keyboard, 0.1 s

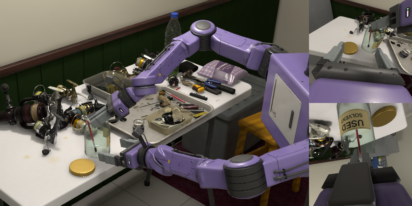R -163 873 1494, -78 62 -12, 15 0 -99, 14. L -91 904 1373, -78 24 58, 60 0 80, 94. Camera 998, 2 47 88, 100 -4 0

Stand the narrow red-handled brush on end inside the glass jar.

R> d2 r8 w1
